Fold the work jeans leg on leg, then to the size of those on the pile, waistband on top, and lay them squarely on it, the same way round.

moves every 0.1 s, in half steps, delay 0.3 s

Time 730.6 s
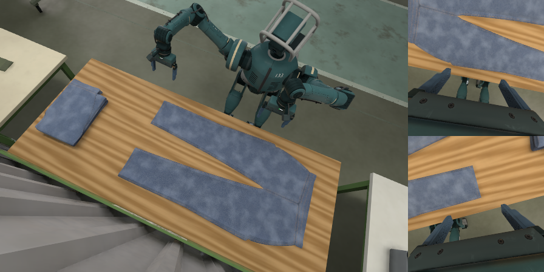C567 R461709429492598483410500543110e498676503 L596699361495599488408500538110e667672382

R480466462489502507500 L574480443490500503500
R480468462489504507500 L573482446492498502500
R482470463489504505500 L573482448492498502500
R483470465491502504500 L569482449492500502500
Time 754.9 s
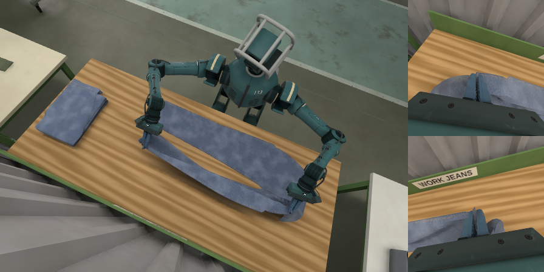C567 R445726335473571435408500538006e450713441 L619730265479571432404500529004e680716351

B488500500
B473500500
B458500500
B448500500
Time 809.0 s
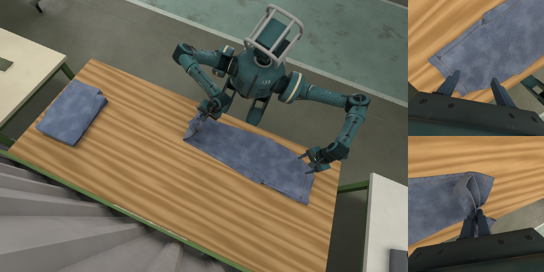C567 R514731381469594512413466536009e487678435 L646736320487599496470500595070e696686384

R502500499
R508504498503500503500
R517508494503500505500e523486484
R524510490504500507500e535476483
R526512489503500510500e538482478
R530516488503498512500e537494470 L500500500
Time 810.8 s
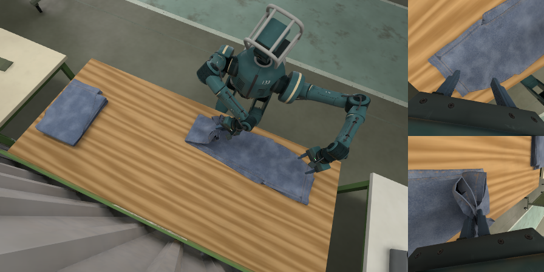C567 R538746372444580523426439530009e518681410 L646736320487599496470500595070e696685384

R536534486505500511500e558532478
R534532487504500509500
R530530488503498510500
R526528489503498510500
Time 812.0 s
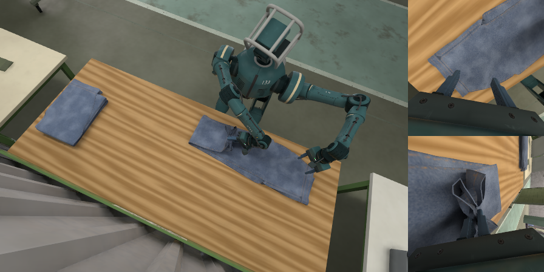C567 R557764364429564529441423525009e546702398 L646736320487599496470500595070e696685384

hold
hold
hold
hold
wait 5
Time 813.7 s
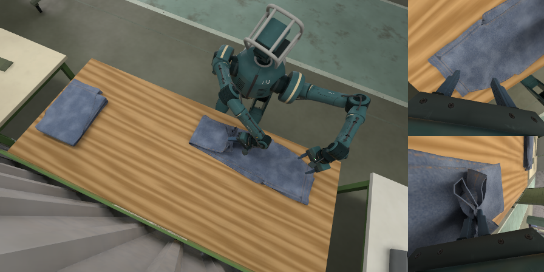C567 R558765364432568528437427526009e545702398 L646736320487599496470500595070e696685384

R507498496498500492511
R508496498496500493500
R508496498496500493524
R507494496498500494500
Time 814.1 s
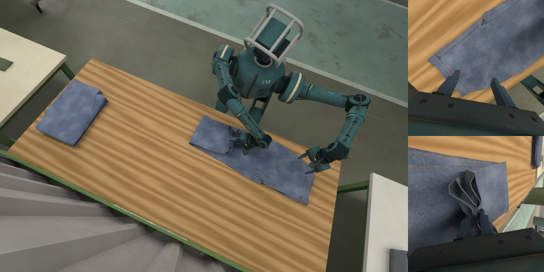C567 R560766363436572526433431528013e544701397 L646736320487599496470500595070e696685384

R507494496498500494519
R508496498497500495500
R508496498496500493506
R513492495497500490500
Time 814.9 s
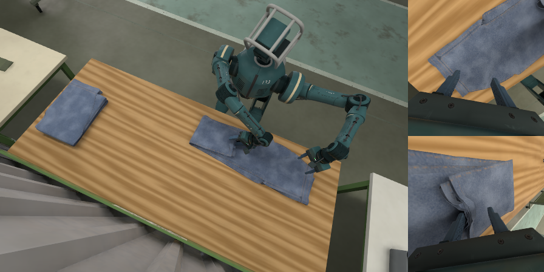C567 R564763361445580523426441530052e541699398 L646736320487599496470500595070e696685384

R518480491494500483500
R516478492491500482500e482478509
R513478495491500482505e476476510
R508476498491500480500e466474511
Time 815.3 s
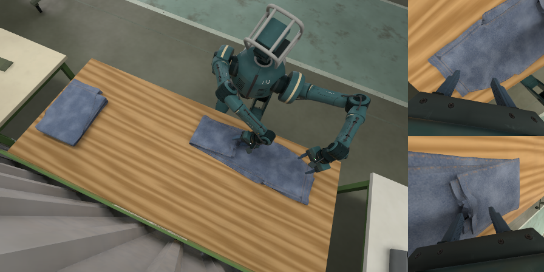C567 R569760359454587519420450533057e539697399 L646736320487599496470500595070e696685384

R502476499491500480500e459478511
R497474503489500482500
R491474506489498482504
R484472510489498482500
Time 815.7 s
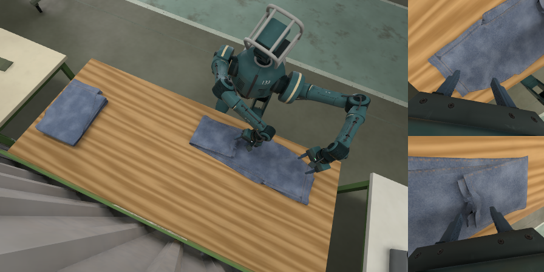C567 R571755358465593514414463535062e535692400 L646735320487599496470500595070e696685384

R477472514489500482500
R474474517491500482500
R472476518492500484503
R470476518492500486500
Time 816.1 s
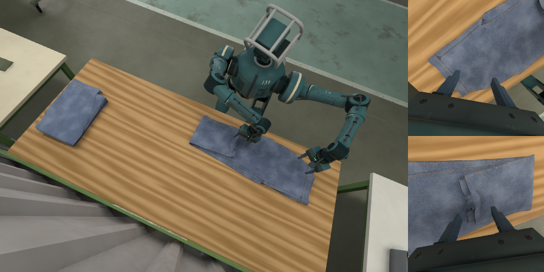C567 R569750360478597505410477537066e524688404 L646736320487599496470500595070e696686384

R468478521492500486500
R470480518493500487500
R472482518494500491500e455490533
R484488510497498495500e475492521
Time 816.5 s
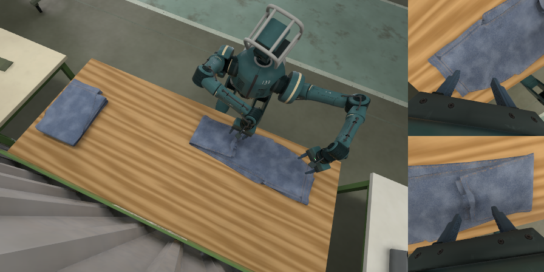C567 R563744363490599498408491538069e509685411 L646736320487599496470500595070e696686384

hold
R500502500502500499500
hold
R498502501500500500496
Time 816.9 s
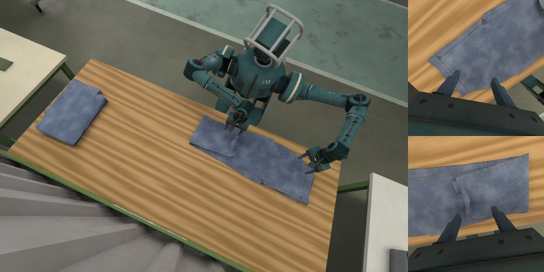C567 R557740367497600493407500538069e500683417 L646735320487599496470500595070e696685384

R494510500501500502500
R489520497502500501492
R484526496505500503500
R484530494505500503493
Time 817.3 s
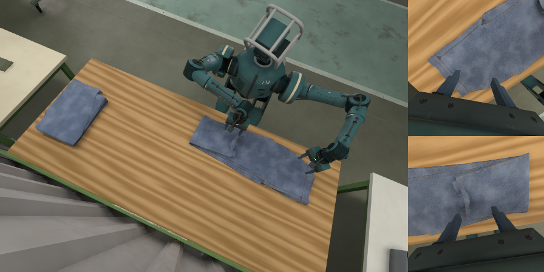C567 R557741367497600493407500538065e500684417 L646736320487599496470500595070e696685384

R484532494505500503500
R486534495505500503491
R488534495505502505500
R490536494505502505489
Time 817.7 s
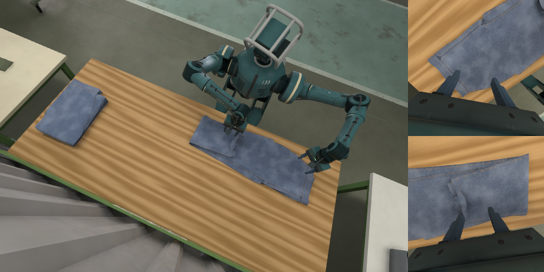C567 R554746366496600496407497538051e499686416 L646736320487599496470500595070e696685384

R491536496507500504500
R493536498507500504494e511510487
R499536498505500505500
R506536498502500506496
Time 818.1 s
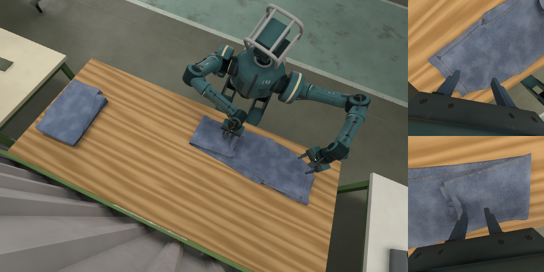C567 R552753365493600500408493538033e499690413 L646736320487599496470500595070e696685384

R512538497502500506500
R515538494502500506496
R520536491502500506500
R524532490503500503497
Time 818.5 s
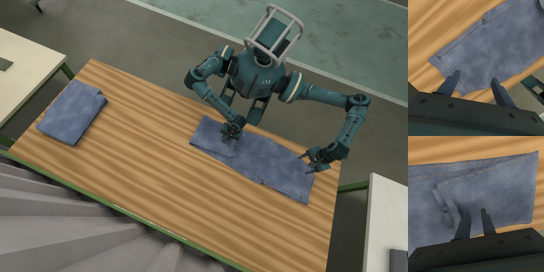C567 R552762364489599504408488538023e503694409 L646736320487599496470500595070e696685384

R526522489501500504500
R528514489
R534508487501500502500
R538506486
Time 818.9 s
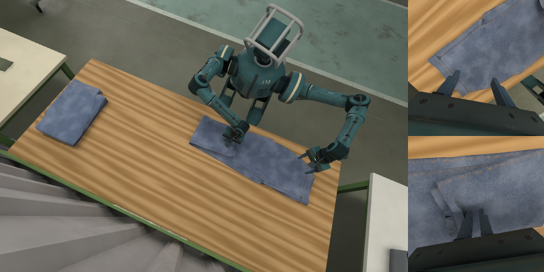C567 R556769363486599506409484538016e507697406 L646736320487599496470500595070e696685384

R537504484e538506486
R537504484e535502491
R533502485
R532502488
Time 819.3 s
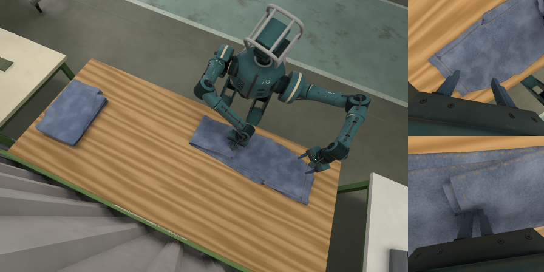C567 R563771360484598507409482538016e515699402 L646736320487599496470500595070e696685384

R530502488
R528502489
R526500489
R525500491
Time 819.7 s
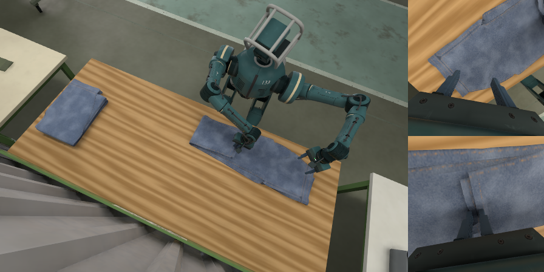C567 R570772357484598507409482538016e522700399 L646736320487599496470500595070e696685384

R521500492
R518500491
R518502491
R515500494
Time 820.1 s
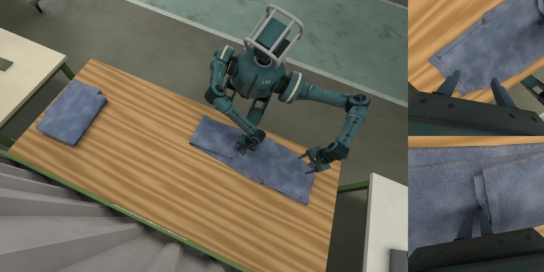C567 R576772355484598507409483538016e528702398 L646735320487599496470500595070e696685384

R508500498
R502500499
hold
hold
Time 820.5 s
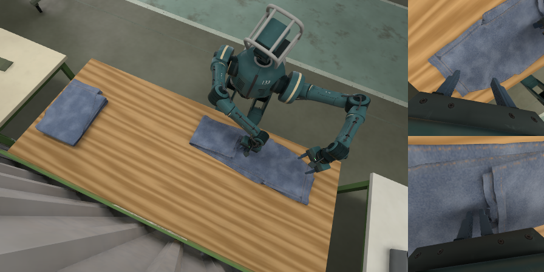C567 R579772353484598507409482538016e532704397 L646736320487599496470500595070e696685384

R497482503498500499503
R491464506497500497507
R486450508498500494500e473464513
R482446511498500494504
R479442514498500494500
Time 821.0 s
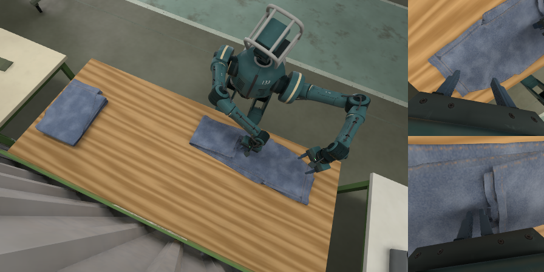C567 R579769353485599506409484538022e530701398 L646736320487599496470500595070e696685384

R473444515498500492507
R465452515497500495500
R459464517495500495507
R453470518493500498500
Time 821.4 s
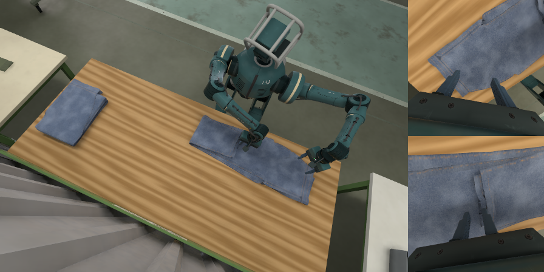C567 R576759356488599504408488538027e525695401 L646736320487599496470500595070e696685384

R445472521492500500508e448474532
R440474522490500503500e444472539
R434476524490500503508e439478545
R426478526490498503500e433484551
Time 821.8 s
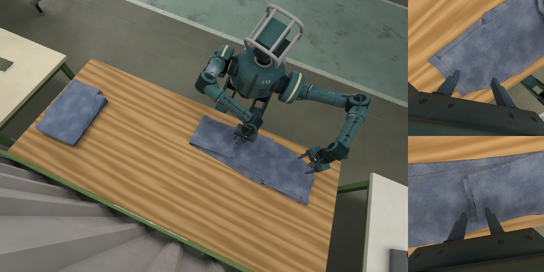C567 R567751359492600500408493538041e513690406 L646736320487599496470500595070e696685384

R421478529490498503508e430488556
R417478530490500501500e429492562
R413480531490500501508
R410484534490500503500
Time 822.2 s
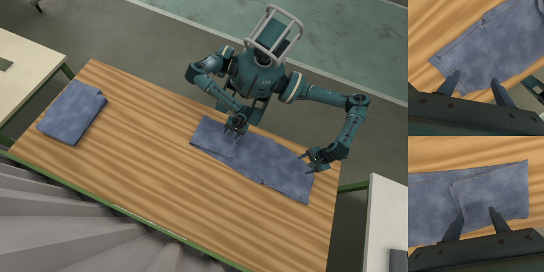C567 R553745364491599492408494538057e500685416 L646736320487599496470500595070e696686384

R406486535490500503507
R404488536490500503500
R404490536490500503507e446518585
R405492533492500502500e452520587
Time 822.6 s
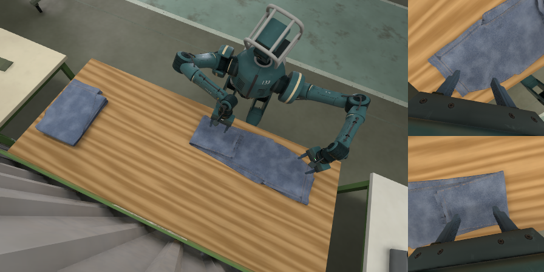C567 R535741371490598484408497538073e484685430 L646736320487599496470500595070e696685384

R409492532492500502505
R411494532492500502500
R417496530492500502504
R425498528494500502500
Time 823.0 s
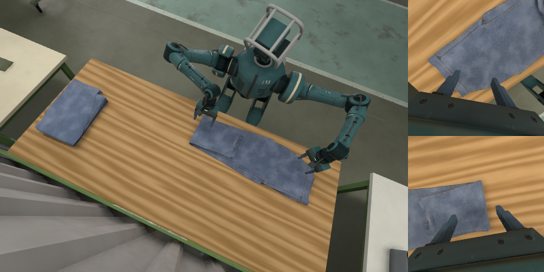C567 R514739378489596476408498538088e472690449 L646736320487599496470500595070e696685384

R430498525494500502504
R438498523
R449500519496500501500
R471500510
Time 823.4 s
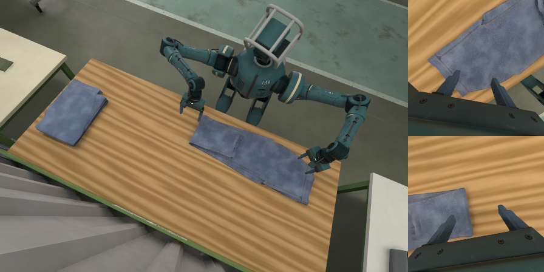C567 R496738385488595471407500538097e465698465 L646735320487599496470500595070e696686384

R490500503
hold
R500500500
hold
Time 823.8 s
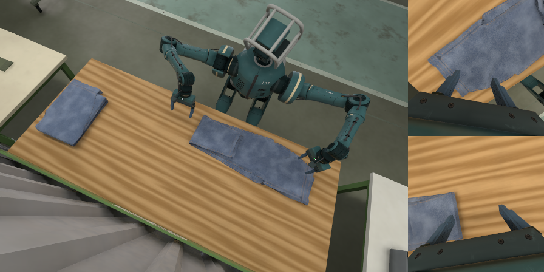C567 R485738389488594468407501538101e463703474 L646735320487599496470500595070e696686384

L502500499
L510498497500496500500
L519494495499492502500
L530492494497490503500e512500513
L539492492496488501500e515500517
L546490492496484501500e519506518
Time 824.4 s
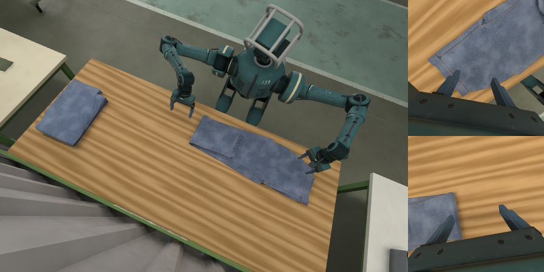C567 R485738389487594468407500538101e463703473 L646735320487599495469500595070e696686384

L556490492497480503500e522510521
L564490492497478505500e525514524
L569492494497478505500e527520526
L573498495497476505500e530524527
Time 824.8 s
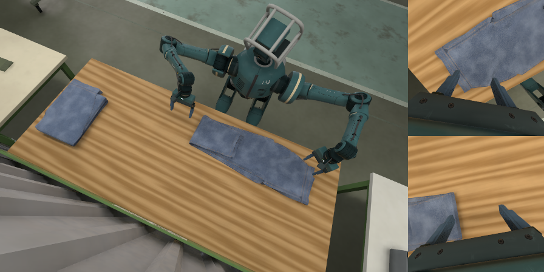C567 R485738389487594468407500538101e463703473 L654733319486599492460502592070e700687388

L576502497498472507500e530528527
L576506499498472509500e530534527
L575514501501472510500e529542525
L571522502501472512500e526544520
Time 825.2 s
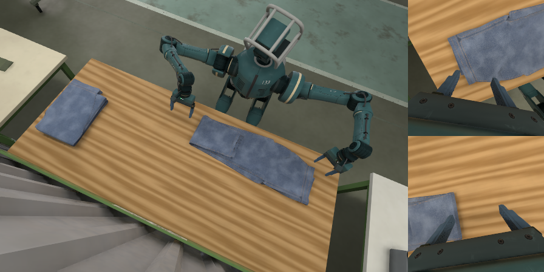C567 R485738389487594468407500538101e463703473 L669732317484598487445502584070e706691393

L565530502503474512500e522548515
L556538502505476511500e519552508
L546544500505478513500
L532548498508478514500e510556497
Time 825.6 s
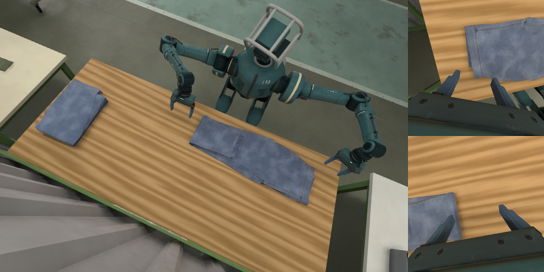C567 R485738389487594468407501538101e463703473 L685734317479596482429497570070e712699399

L519550493507482513500e505556488
L507550488509486512500e495552483
L496548485509488510500
Re502500499 L485546481511490510500e488548470
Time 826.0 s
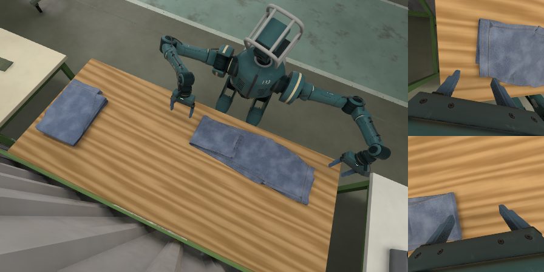C567 R485738389487594468407500538101e463703473 L695743317472594482418487556070e716711400

L473538476510494508500e484546461
L461530471510496506500e476536457
L457526472509498502500e474524457
L456516472508498500500e472516456
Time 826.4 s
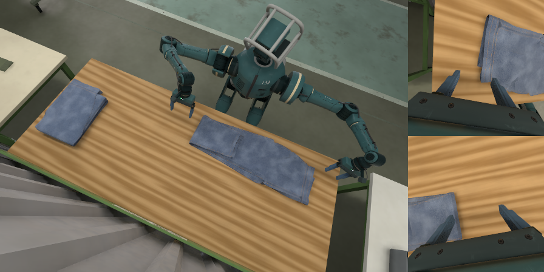C567 R485738389487594468407500538101e463703473 L696754315466593486415476547070e714722395

L454508473509500496500e468510457
L452500475509500494500e467500455
L455494479508502492500e469492461
L461488483508500490500e470490463
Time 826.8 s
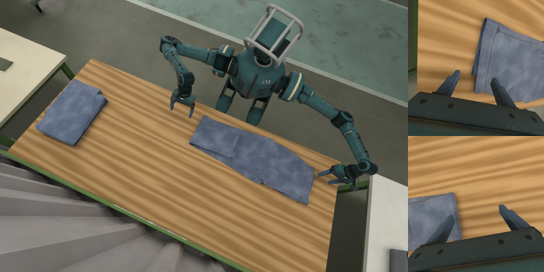C567 R485738389487594468407500538101e463703473 L687760309463593492415470543070e708728386

L463484487509500487500e471482468
L468482490509500485500e471478468
L475478490507500486500e472480472
L479476491505498486500e477480475
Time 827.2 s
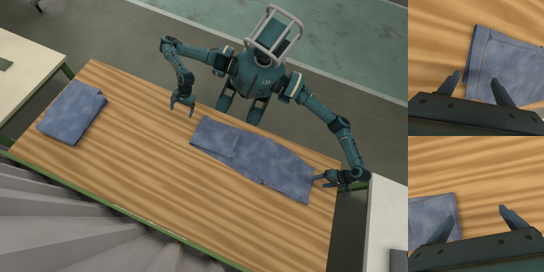C567 R485738389487594468407500538101e463703473 L677759304469595498413473542070e701727377

Re500498500 L481476492503498487500e479476483
L486476495503498487500e482476488
L491476496501498489500
L493480496502498491500
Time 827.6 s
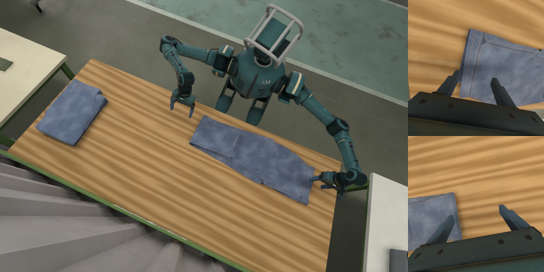C567 R485738389487594468407500538101e463703473 L671754302479598503411479540070e695722371

L495486497500498494500
L496490499500500494500
L498492501e498488501
hold
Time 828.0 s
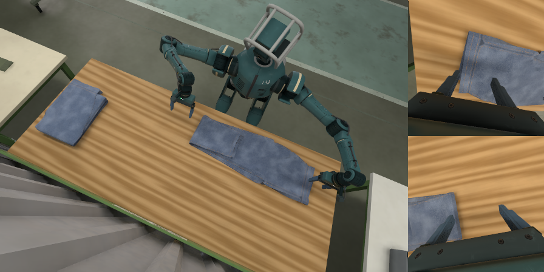C567 R485738389487594468407500538101e463703473 L669750301487599504409486538070e692718368

hold
hold
hold
L500504500
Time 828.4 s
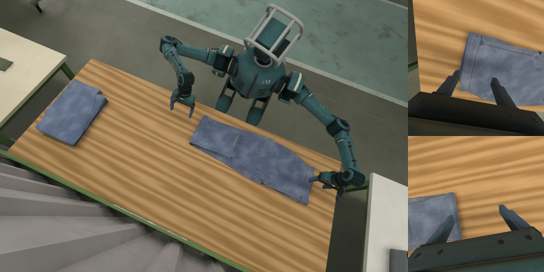C567 R485738389487594468407500538101e463703473 L669748301490599504408489538070e691716367

L500510500
L502516499
L502522499
L502528499
L504534501
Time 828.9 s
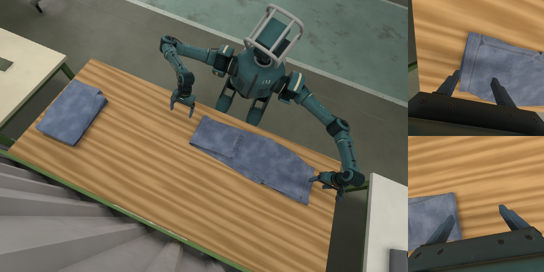C567 R485738389487594468407500538101e463703473 L669749301490599505408489538070e691717367

L504538501
L504542501500498500503
L504544501
L506546500500500500500
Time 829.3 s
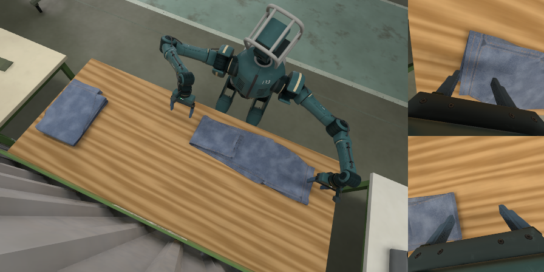C567 R485738389487594468407500538101e463703474 L669755301490599505408489538070e693719368

L504544501
L504542501
L504540501
L504538501
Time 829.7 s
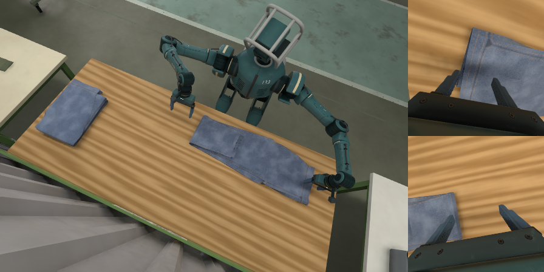C567 R485738389487594468407500538101e463703474 L670764301490599505408489537073e694722370

L502530501
L502524501
L502518499
L502512499
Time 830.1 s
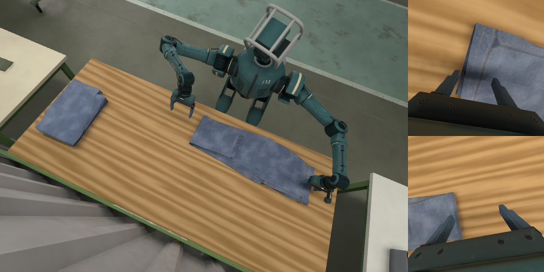C567 R485738389487594468407500538101e463703474 L671773301490599504408489537073e695725371

hold
hold
L496504501499500498495
L494506502498500499489
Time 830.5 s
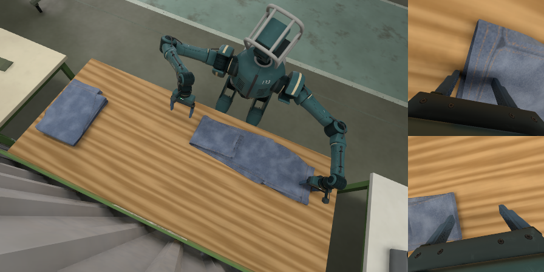C567 R485738389487594468407500538101e463703474 L672777301490599504408489537073e696726371

L491506504
L491504504500500500490
L491504504
L492504502502500501495
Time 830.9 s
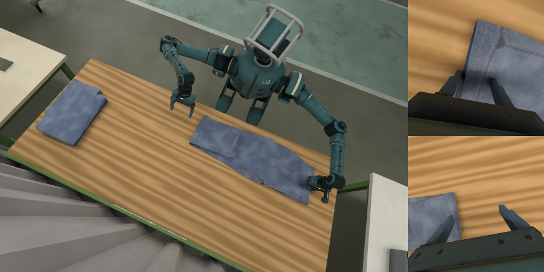C567 R485738389487594468407500538101e463703473 L671777301491600503408491537063e696726371

L492504502
L492504502501500504492
L491504504
L493502504501500504493
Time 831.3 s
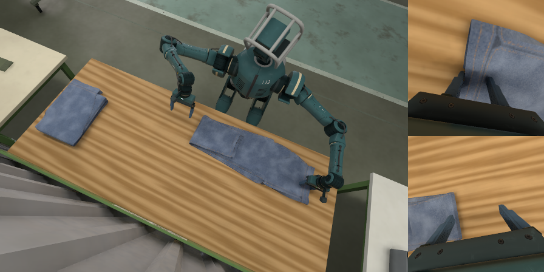C567 R485738389487594468407500538101e463703473 L670777302491600504408490537051e696726371

L493504504503500503500
L494504502503500503494
L492504502503500505500
L493502504503500505492
